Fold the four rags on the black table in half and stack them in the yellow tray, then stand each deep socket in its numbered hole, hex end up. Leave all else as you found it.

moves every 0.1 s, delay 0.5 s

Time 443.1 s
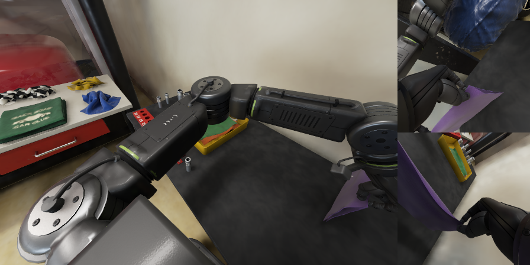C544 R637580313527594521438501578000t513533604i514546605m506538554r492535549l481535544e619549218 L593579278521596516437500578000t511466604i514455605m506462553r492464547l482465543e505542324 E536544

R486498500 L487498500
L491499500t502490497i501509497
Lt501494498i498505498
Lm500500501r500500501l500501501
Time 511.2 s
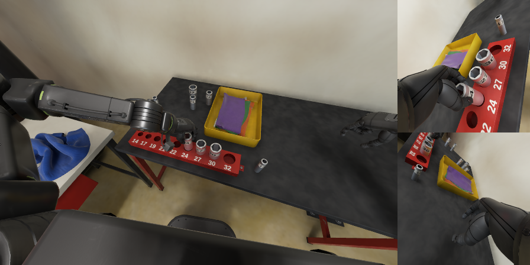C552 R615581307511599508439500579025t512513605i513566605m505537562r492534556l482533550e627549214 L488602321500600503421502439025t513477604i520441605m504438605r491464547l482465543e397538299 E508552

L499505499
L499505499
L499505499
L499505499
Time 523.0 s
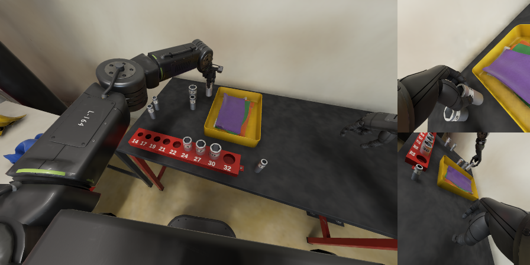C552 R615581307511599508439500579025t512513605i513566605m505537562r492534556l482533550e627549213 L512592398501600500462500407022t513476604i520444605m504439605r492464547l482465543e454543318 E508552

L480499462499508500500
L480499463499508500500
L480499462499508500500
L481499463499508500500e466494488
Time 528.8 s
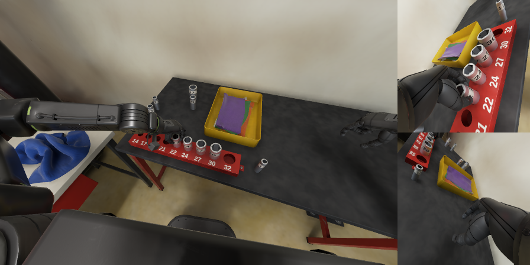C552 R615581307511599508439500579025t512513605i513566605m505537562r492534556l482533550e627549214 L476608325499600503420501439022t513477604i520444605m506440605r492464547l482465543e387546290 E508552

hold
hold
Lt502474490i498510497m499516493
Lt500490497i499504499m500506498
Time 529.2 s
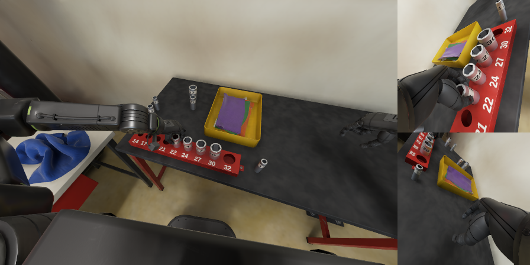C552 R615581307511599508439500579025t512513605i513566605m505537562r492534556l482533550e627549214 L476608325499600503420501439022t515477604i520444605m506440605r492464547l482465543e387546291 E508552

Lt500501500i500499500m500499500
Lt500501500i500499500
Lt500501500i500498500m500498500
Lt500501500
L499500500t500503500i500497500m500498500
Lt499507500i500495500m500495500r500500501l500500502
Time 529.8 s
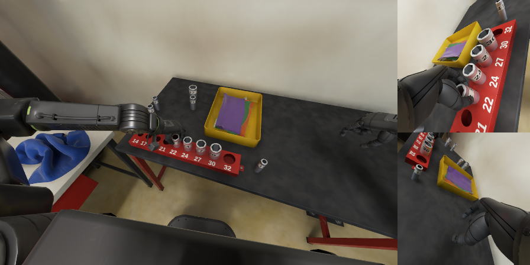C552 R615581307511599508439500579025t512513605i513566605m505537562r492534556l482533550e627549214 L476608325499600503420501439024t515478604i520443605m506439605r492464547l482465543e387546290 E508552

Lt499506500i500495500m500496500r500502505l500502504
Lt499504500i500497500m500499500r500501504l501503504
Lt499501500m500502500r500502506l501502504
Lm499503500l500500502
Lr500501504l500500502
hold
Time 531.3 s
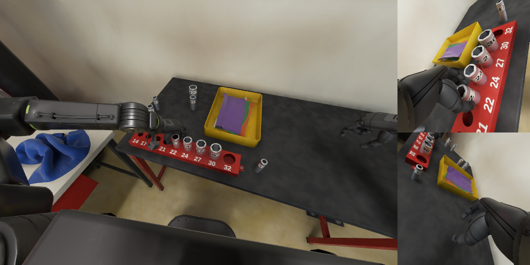C552 R615581307511599508439500579025t512513605i513566605m505537562r492534556l482533550e627549214 L476607325499600503421501439037t513486604i520436605m505436605r492466556l482467550e387545290 E508552

L508493538499495500500
L509497540499494500500t499501500i500499500m500499500
L510499542500494499500
L510499542500494499500
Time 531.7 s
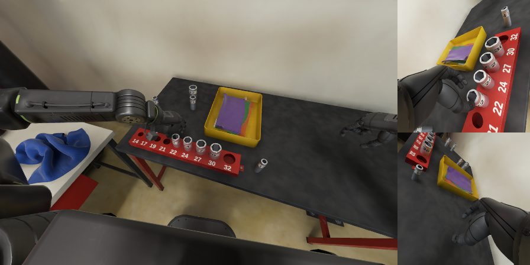C552 R615581307511599508439500579025t512513605i513566605m505537562r492534556l482533550e627549214 L477599328499600503421501439037t513486604i520436605m505436605r492466556l482467550e388542290 E508552

L509499543500494499500
L509499542500494499500
L509500542500493500500e526497519
L509500542501493500500i500499500m500499500
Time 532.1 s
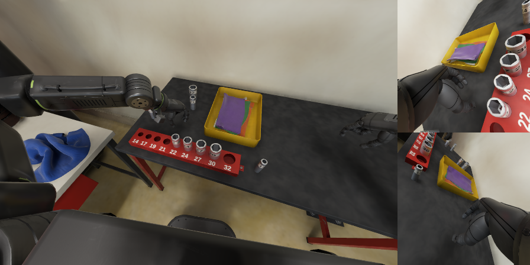C552 R615581307511599508439500579025t512513605i513566605m505537562r492534556l482533550e627549214 L479596340498600502424500435037t513486604i520436605m505436605r492466556l482467550e393540296 E508552

L509500542501493500500
L509499542501494499500t500501500
L509499542500494499500
L509500542500494499500
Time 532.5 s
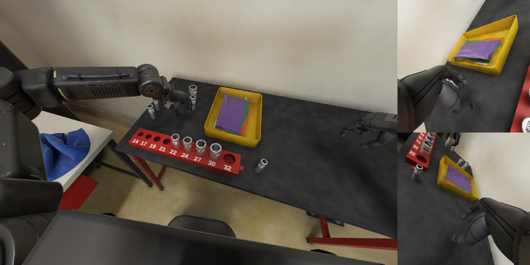C552 R615581307511599508439500579025t512513605i513566605m505537562r492534556l482533550e627549214 L483596354499600501428500431039t512486604i520435605m505435605r492466556l482467550e400540302 E508552

L509500542500493500500
L508501541500494500500e533505515
L507504537501495500500
L506506532
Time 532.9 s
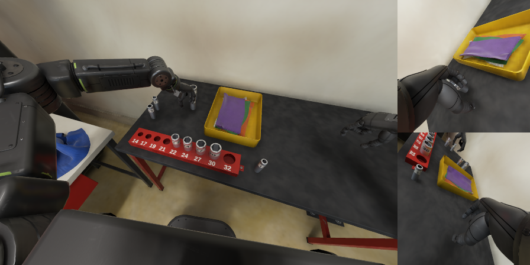C552 R615581307511599508439500579025t512513605i513566605m505537562r492534556l482533550e627549214 L486596367499600500433500426040t512487604i520435605m505434605r492466556l482467550e408539307 E508552

L505508525
L503507519
hold
L500502506
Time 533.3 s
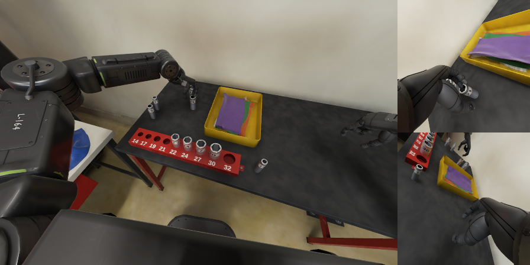C552 R615581307511599508439500579025t512513605i513566605m505537562r492534556l482533550e627549213 L489596380500600499438499422040t512487604i520434605m505434605r492466556l482467550e417541312 E508552

hold
hold
hold
hold
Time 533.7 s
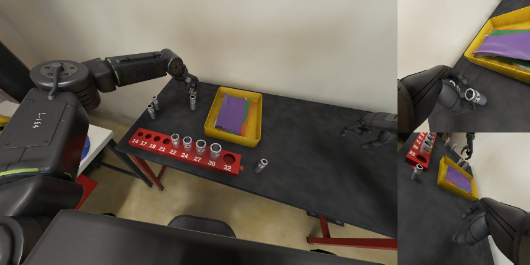C552 R615581307511599508439500579025t512513605i513566605m505537562r492534556l482533550e627549213 L491598388500600499439499420040t512487604i520434605m505434605r492466556l482467550e425544316 E508552

L499502499
L499504499
L499508499
L500512499
L500516498
L500519498
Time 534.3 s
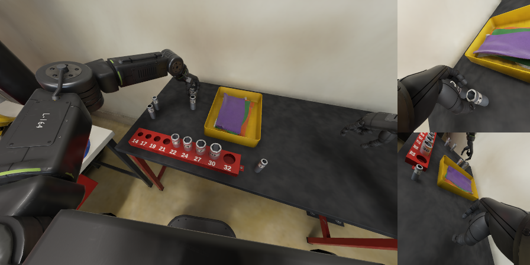C552 R615581307511599508439500579025t512513605i513566605m505537562r492534556l482533550e627549213 L491599389500600500439500420040t512487604i520434605m505434605r492466556l482467550e426545316 E508552

L500518499
L500517499
L499514499
L499510499
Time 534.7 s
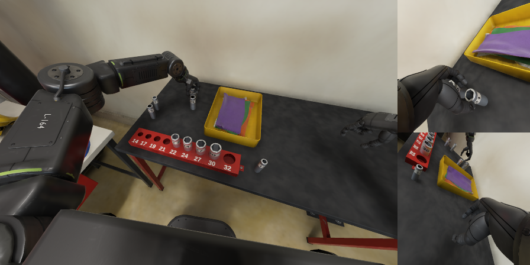C552 R615581307511599508439500579025t512513605i513566605m505537562r492534556l482533550e627549213 L491601389500600500439500420040t512487604i520434605m505434605r492466556l482467550e427546316 E508552

L499506499
hold
hold
hold
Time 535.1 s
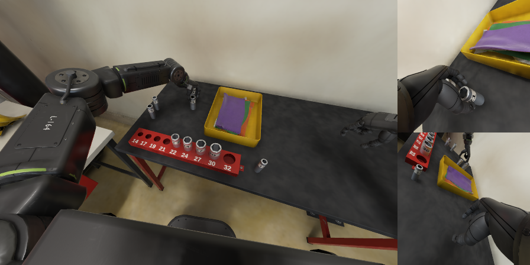C552 R615581307511599508439500579025t512513605i513566605m505537562r492534556l482533550e627549213 L491607389500600500439500420040t512487604i520434605m505434605r492466556l482467550e427549316 E508552

L499499498t500497500i500503500m500503500
Lt501495500i499502500m500502500
L498499498t501483497i499508499m500508498r500500498l501500499
Lt500497500i500503500m500504500r499500500l501500500
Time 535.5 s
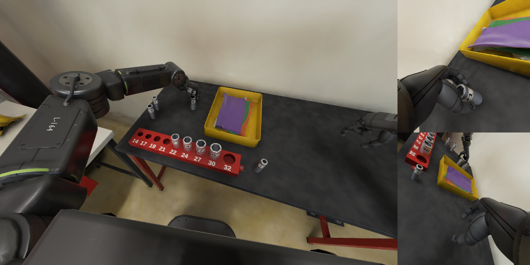C552 R615581307511599508439500579025t512513605i513566605m505537562r492534556l482533550e627549213 L491609389500600500439500420040t512487604i520434605m505434605r492466556l482467550e427550317 E508552

Lt500493499i500504500m500504499
Lt501485496i499507499m500509498r500499498l500500499
Lt503475491i499512497m500513495r500500497l500500498
Lt503475490i499512497m500515495l501500498
Lt502476489i499512496m500516493r500500498l501500498
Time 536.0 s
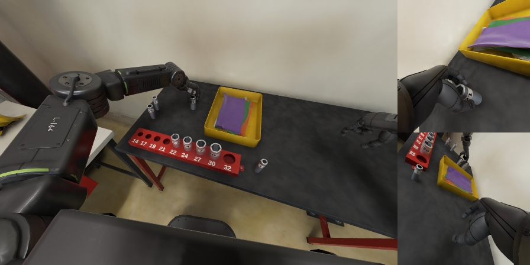C552 R615581307511599508439500579025t512513605i513566605m505537562r492534556l482533550e627549213 L491609389500600500439500420031t513481604i520438605m505437605r492466555l482467550e427550317 E508552

Lt501480493i499510498m500516495r500500498l501499498
Lt500482493r500500498l500500498
Lt500481493m499517495r500500498l500500498
Lt500480492m499518494r500500498l500500498
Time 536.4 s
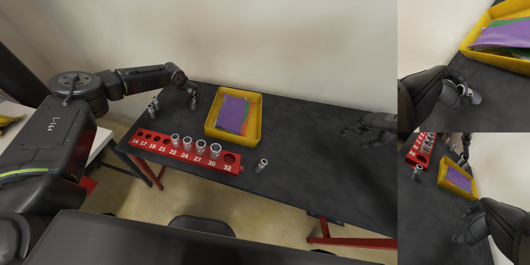C552 R615581307511599508439500579025t512513605i513566605m505537562r492534556l482533550e627549213 L491609389500600500439500420021t513475603i519443604m505439605r491466553l482467549e427550316 E508552

hold
Lr500499498l500499498
hold
hold
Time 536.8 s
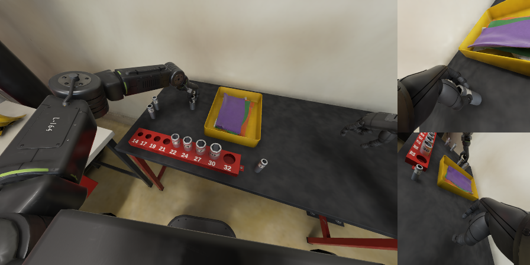C552 R615581307511599508439500579025t512513605i513566605m505537562r492534556l482533550e627549213 L491609389500600500439500420016t514473603i520448604m505440605r492466551l483467546e427550316 E508552

Lt499482494i499503499m500516494r500499499l500499499
Lt498484495i499502500m500515495
Lt499492498i500501500m500508498
L499500499t500500499i500501500m500501500r500501501l500501501
Li500500499m500499500
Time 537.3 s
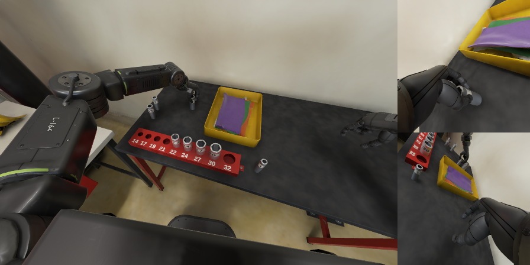C552 R615581307511599508439500579025t512513605i513566605m505537562r492534556l482533550e627549213 L491609389500600500439500420016t514473603i520449604m504441605r492466549l482466544e427550316 E508552

Lt500500499i500499500
Lt501500500i500498500m500499500
hold
Lt500502500i500497500m500497499
Lt500502500i500497500
Lm500498500
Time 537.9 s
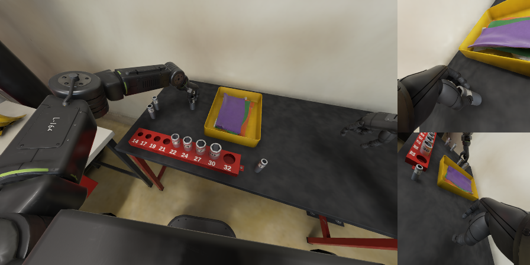C552 R615581307511599508439500579025t512513605i513566605m505537562r492534556l482533550e627549213 L491609389500600500439500420019t514475603i520449604m504440606r492466548l481466543e427550317 E508552

Lm500501500
Lt499505500i500494500m501500500r500500502l501500501
Lt499506501i500494501m501501500r500500503
Lt498506501m501500500r500501503l501501504
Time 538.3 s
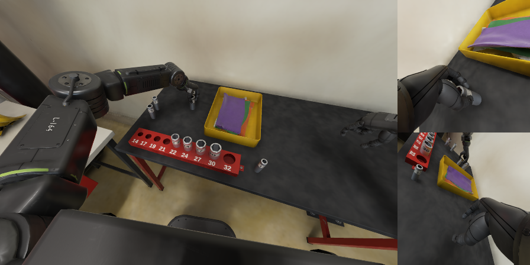C552 R615581307511599508439500579025t512513605i513566605m505537562r492534556l482533550e627549213 L491609389500600500439500420021t515476603i520447604m504438606r492466548l481466544e427550317 E508552

Li500497501r500500505
Lt499505500i500496500m500497500
Li500496500
Lt500503500l500500502
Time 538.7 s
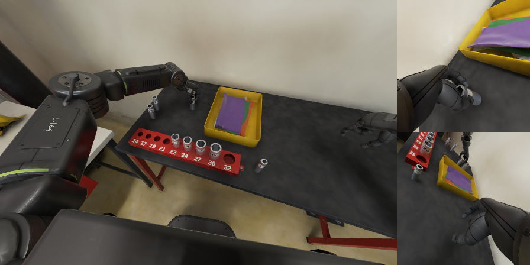C552 R615581307511599508439500579025t512513605i513566605m505537562r492534556l482533550e627549213 L491609389500600500439500420026t515478603i520443604m504437605r492466549l482466544e427550316 E508552

Lr500500501
hold
Ll500500501
hold
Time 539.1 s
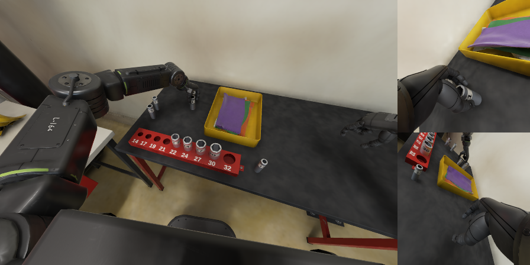C552 R615581307511599508439500579025t512513605i513566605m505537562r492534556l482533550e627549213 L491609389500600500439500420035t513485604i520437605m505436605r492466554l482467548e427550316 E508552

hold
L497499500
L496499501
L494499502
L494500502
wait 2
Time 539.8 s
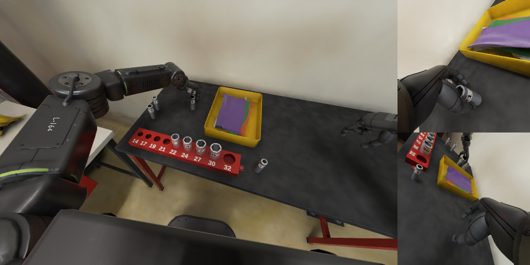C552 R615581307511599508439500579025t512513605i513566605m505537562r492534556l482533550e627549213 L491609389500600500439500420041t513488604i520434605m505434605r492466555l482467550e427550316 E508552

L499499500
Lt500497500i500503500m500503500
Lt500496500i500502500m500502500
Lt501488499i500505500m500505499r500500498l500500499
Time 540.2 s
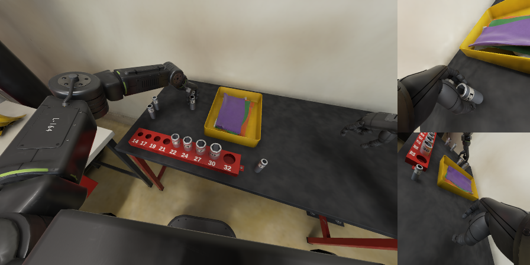C552 R615581307511599508439500579025t512513605i513566605m505537562r492534556l482533550e627549213 L490609390500600500439500420041t513488604i520434605m505434605r492466555l482467550e427550316 E508552

Lt500498500i500501500m500501500r499500500l501500500
Lt500492499i500505499m500505499r500500499l500500499
Lt499501501i500502500m500501501r500500501l500500501
Lt500498500m500501500
Lt501490498i499505500m500504499r500500499l500499499
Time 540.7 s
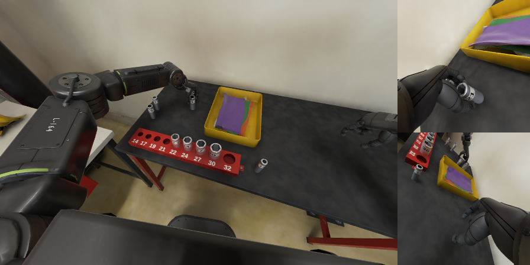C552 R615581307511599508439500579025t512513605i513566605m505537562r492534556l482533550e627549213 L490609390500600500439500420036t513485604i520436605m505436605r492466555l482467550e427551316 E508552

Lt501484496i499508499m500508498r500500497l501500498
Lt500492498i499505499m500504499l501500498
Lt500491498i499506499m500505499r500500498l501500498
Lt501488497i499507498m500505498r500500498l501500498
Lt501486496i499508498m500506498r500500498
Lt501485496i499509498m500507498r500500498l500500498
